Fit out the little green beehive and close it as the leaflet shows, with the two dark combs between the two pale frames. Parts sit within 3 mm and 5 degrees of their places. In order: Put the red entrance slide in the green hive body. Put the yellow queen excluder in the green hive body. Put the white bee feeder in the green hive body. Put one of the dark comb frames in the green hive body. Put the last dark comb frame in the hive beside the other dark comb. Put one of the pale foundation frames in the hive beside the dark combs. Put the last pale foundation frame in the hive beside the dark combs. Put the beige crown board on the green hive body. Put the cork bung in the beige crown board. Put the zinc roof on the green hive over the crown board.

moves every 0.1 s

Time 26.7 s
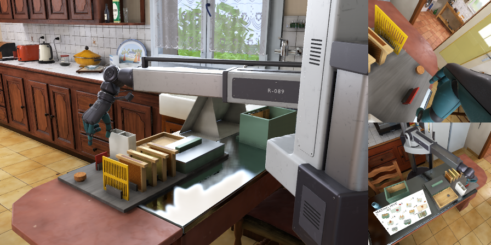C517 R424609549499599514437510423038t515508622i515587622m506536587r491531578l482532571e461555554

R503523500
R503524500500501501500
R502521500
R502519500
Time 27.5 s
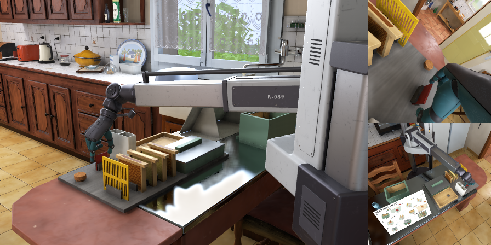C517 R425623549498599514436510424038t515508622i515587622m506536587r491531578l482532571e462569553

hold
Ri500492501
Rt500503500i500489501
hold
Ri500496500
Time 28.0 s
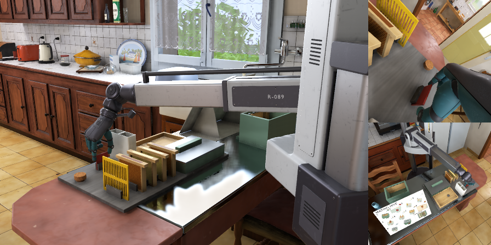C517 R425623549498599514436510424031t515510622i515577623m506536587r491531578l482532571e462569553

Rt500502500
Rt500502500
Rt500504500i500498500
Rt500505500i500494500
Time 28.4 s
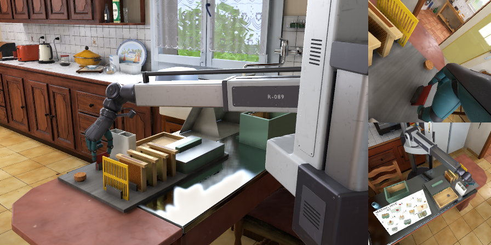C517 R425623549498599514436510424028t515513622i515577623m506536587r491531578l482532571e462569553

Rt500505500
Rt500506499i500493499m500500499r500500499l501500499
Rt501514497i501487498m500498496r500499496l501499496
Rt501520496i502481497l502499496
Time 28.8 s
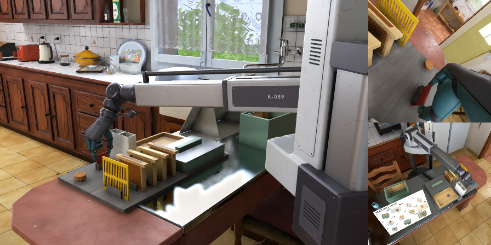C517 R425623549498599514436510424025t515515622i515575623m506535585r491531576l482532568e462569553

Rm500498496r500499496l502499496
R501500501t502519496i502480497m501498496r500499496l502500496
Rm501498496r500499496l501499496
Rt504512497i502482496m500499496r500499496l501499496
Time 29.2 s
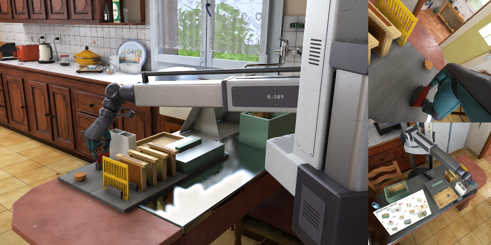C517 R424623549498599514436510424006t513529619i515568622m507533580r492530572l483531563e462569553

Rt504509498i503482496m500499496r500499496l501499496
R504498501t504508498m500499496r500499496l501500496
R504492501t504507499i503483496m500499496r500499496
R504485501t503507499i502484496m500499496r500499496
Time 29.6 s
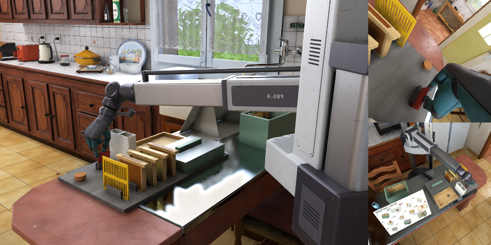C517 R424622549498599514436509424000t513534618i516562622m507532576r492529569l484530559e462567553

R504479500i502485497m500500496r500500496l500501498
R503477499t503506499i502489497
R501480500t503508498i502489496m500500498r500500497
R500486501t502511498i502490496m500501498r500500497
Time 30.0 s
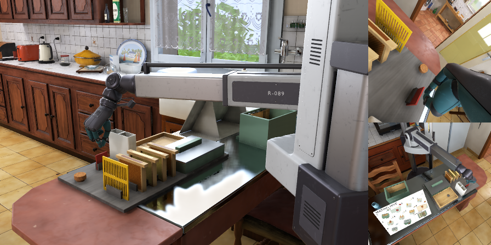C517 R425614549498599514436510424000t516539618i518550619m507532572r492528566l483531557e463560553

Rt501513497i502489495m500501498
R501497501t499495503i499503501m499505515r499503513l499501514
Rt500497503
Rt500500502
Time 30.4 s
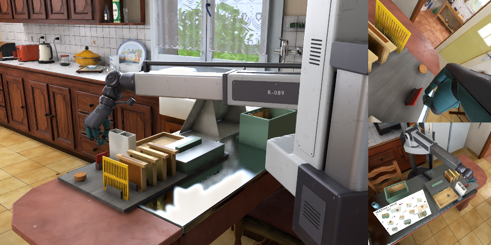C517 R425612549498599514436510424000t515537621i517552620m506536584r491531577l482532568e463559553

Rt500503501
Rt500499500i499507502m500500501
Rt500494500i498510502
Rt500490500i498512502
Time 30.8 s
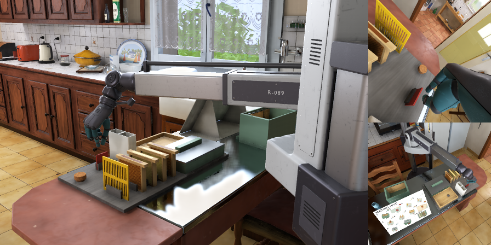C517 R425612549498599514436510424000t515537622i516558621m506536587r491531579l482532570e463559553

Rt500489500i499512501
Rt500488500i499512501
Rt500488500i500512500
Rt500488500i500511500
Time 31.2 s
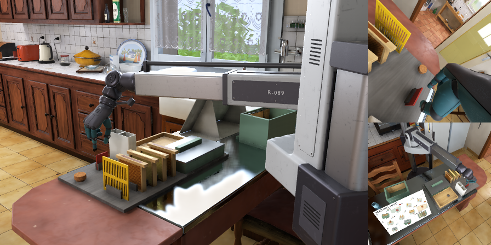C517 R425612549498599514436510424019t515522622i515574623m506536587r491531579l482532570e463559553

Rt500488500i500511500
Rt500488500i500511499
hold
hold
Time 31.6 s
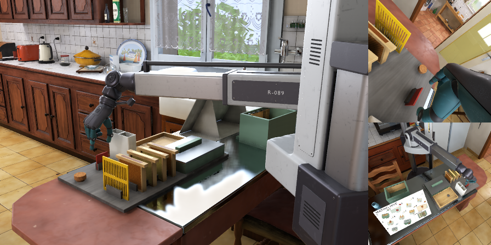C517 R425612549498599514436510424037t515509622i515586623m506536587r491531579l482532570e463559553

hold
Ri500501500
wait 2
R502508502497500502500
R502516503494500505500
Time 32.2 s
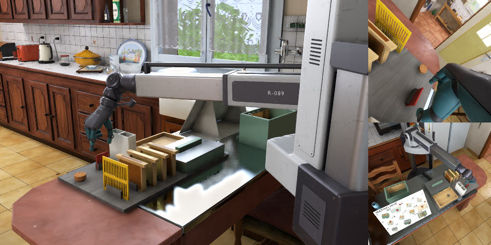C517 R425614549496599512436507424039t515508622i515587623m506536587r491531579l482532570e463560553

R502520504494500505500
R502520503496500504500
R501518502
R501515501
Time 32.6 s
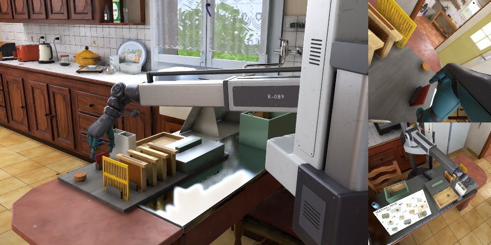C517 R425622549492599507436500424039t515508622i515587623m506536587r491531579l482532570e466569557

R501509501499500500500
hold
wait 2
R501499500
hold
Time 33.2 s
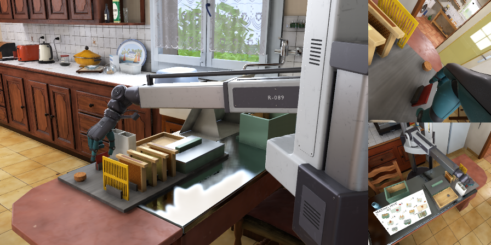C517 R425624549492599506436499424039t515508622i515587623m506536587r491531579l482532570e466572557

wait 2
Rt500503500i500496500
Rt500505500i500494500
Ri500496500
Ri499495500
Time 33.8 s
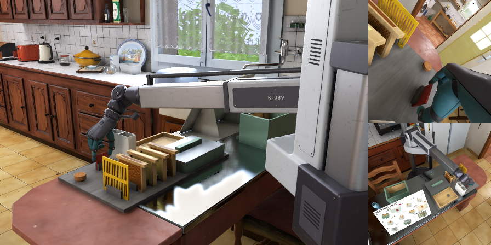C517 R425624549492599506436499424032t515512622i516581623m506536587r491531579l482532570e466571557

Ri499494500
Rt500501500i500493500
Rt500502500i500494500
Rt500504500i500495500
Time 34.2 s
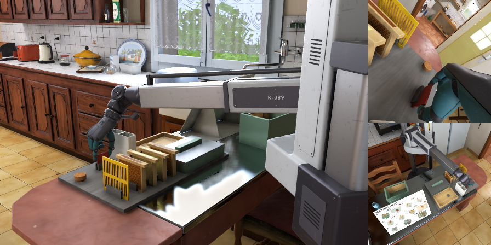C517 R425624549492599506436499424028t515513622i515576623m506536586r491531579l482532570e466571557

Ri500497500r500500499
Rt501509499i501492500m500499497r500499496l501500498
Rt502515497i502486498m500498496l501499496
Ri502485498m500498496r500499496l502499496
Rt501518496i501481497m501498496r500499496l502499496
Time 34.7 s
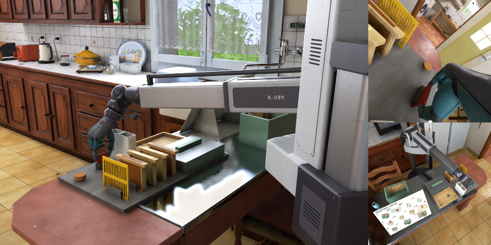C517 R425624549492599506436499424025t515515622i516574623m506534583r491531575l483531566e466571557

Rt501518497m501498496r500499496l501500496
Rm500499496r500499496l501499496
Rm500499496r500499496l501499496
Ri503483498m500499496r500499496l501500496
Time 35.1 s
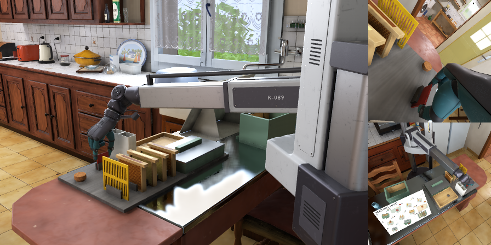C517 R425624549492599506436499424024t515515622i514574623m507533578r491529571l484530561e466571557

R501497501m500499496r500499496
R501492501m500499496r500499496
R501489501m500499496r500500496l500500498
R501488501m500500496r500500496
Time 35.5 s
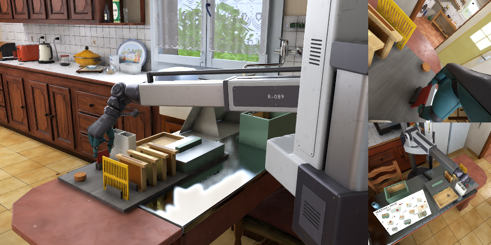C517 R425621549492599506436499424023t515514622i515574623m507532573r492529567l484531557e466569557

R501492501t501513498i501488498r500500496
Rt501509499i500492499m500501498l500500501
Rt501510499i500491499m500501500r500501498l500500502
Rt501512498i501489499r500501498
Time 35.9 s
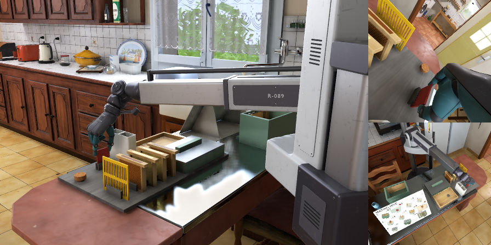C517 R425619549492599506436499424024t515514622i514575623m507533571r492529566l483531557e466568557

Rt501514498i501487499
Rt501515497i502485498m500500499r500500497l500500501
R501497501t501517497i502483498
R501488501t501516497i502485498l501500500
R501476501t502515497i502487498
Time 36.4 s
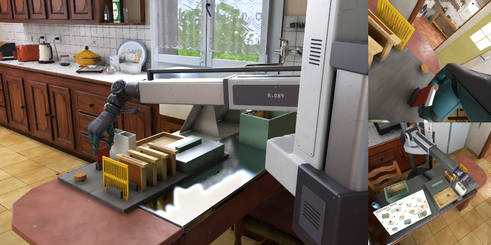C517 R425618549492599506436499424024t514514622i515574623m507533570r492529564l483530557e466566557

R503464502501500501500t502513498i502489499
R507456504501500502500t501507499i501494499
R517453508502500505500t500505499i500495499
R526453513504500507500t499496502i499507501m499504517r499503514l499502515
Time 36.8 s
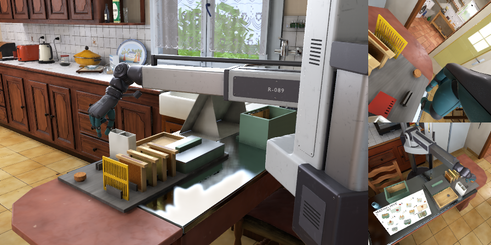C517 R428601550488599508436499423001t516530620i517559621m507533570r492529564l483530556e471552557

R529464515505501507500t499497502i499506501
R518482510t499500502i499506501l499502512
Rr500501503
R500500502t500505500
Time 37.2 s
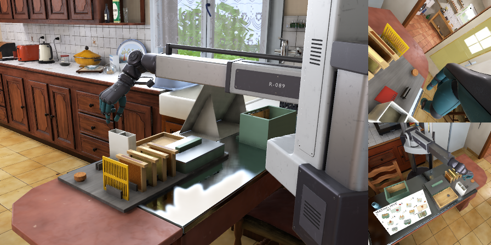C517 R436592554482598513435498424007t515529622i516565622m506536587r491532578l482532570e481544558

R501499501t500505500i500501500
hold
Rt500504501i500506501
Rt499503501i499506501
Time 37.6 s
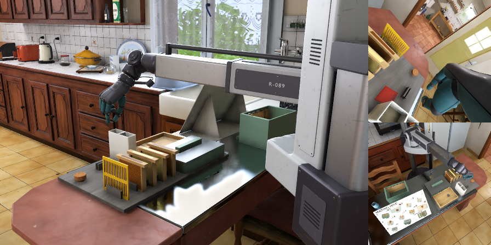C517 R436591554482598513435498424003t515534622i516567623m506537587r491532578l482532570e481544558

Rt499504500
Rt500505500
R501500501t500505500
Rt500504500
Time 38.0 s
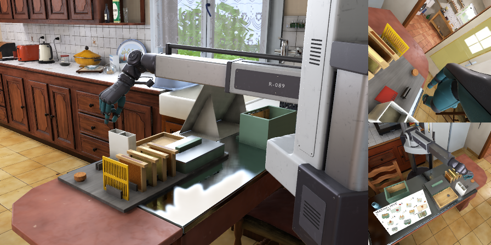C517 R436592554483598513435498424001t515539622i515572623m506537587r491532578l482532570e481544558

Rt500505500
Rt500501499i500494500
Rt500505498i501490499m500498497r500499497l501500499
Rt500503499i501494499m500499499r500499500l500500501
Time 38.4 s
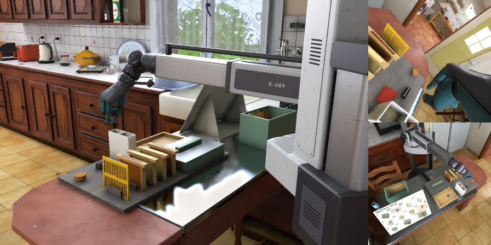C517 R436592554482598513435498424000t515541622i515565623m506537587r492531577l482532570e481544558

Rt500504499i501494499
Ri500499500
Rt500503500i500501501
Rr500500499
Ri500498500
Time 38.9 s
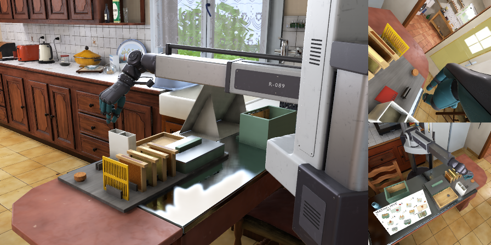C517 R436592554482598513435498424000t516540623i516564623m506537587r491531578l481532571e481544558

Ri500496499
Ri500495499
hold
Ri499503501
hold
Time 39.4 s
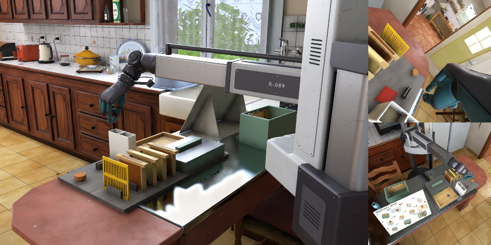C517 R436592554482598513435498424000t516540623i516560622m506537587r491531578l481532571e481544558

Ri500502501
R500497501500502500500t499494499i500499500
R500491502502505499500t500490499i500501500
R501489503503511496500t499488499i499505501
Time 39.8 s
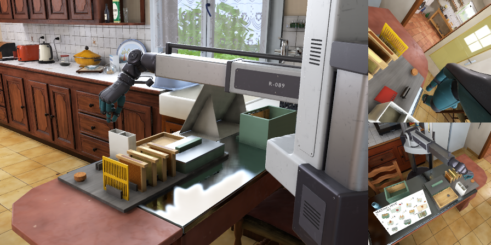C517 R435590555484598514433499426000t515536623i516562622m506536587r491531578l481532571e481543557

R503497502504518493500t500487500i499509501
R505507501505524491500t500488500i500511501
R507513500506528490500t500488500i500512500
R508516500506529492500t500488500i500512500
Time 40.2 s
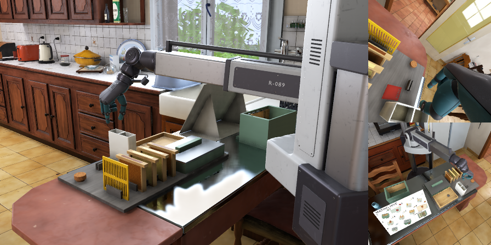C517 R438592555501597523414513451018t515522622i515574623m506536587r491531578l481532571e481541548

R508518500506530494500t500488500i500511500
R507518500507530496500t500489500i500511499
R506519499508530498500i500507499
R505520498509530501500
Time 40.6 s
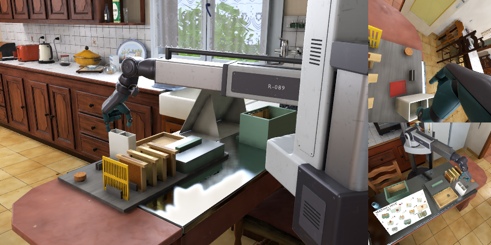C517 R441599555519595526403521493038t515509622i515587623m506536587r491531578l481532571e481547536

R504521497510529503500
R503522496510528506500
R500525494511527509500
R499530492512524510500
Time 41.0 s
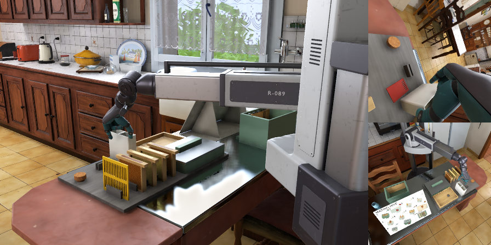C517 R442607554523593529406514530040t515507622i515588622m506536587r491531578l481532571e481557523

R499535490510519509500
R500536491507513507500
R502530494504507503500
R503521497
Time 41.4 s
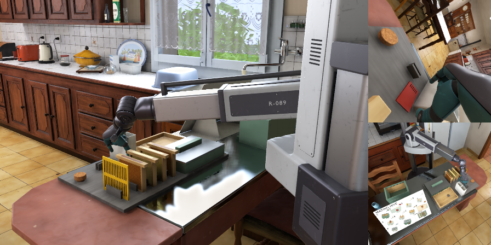C517 R441622550521591535416499554040t515507622i515588622m506536586r491531578l481532571e480572513

hold
R502503501
hold
hold
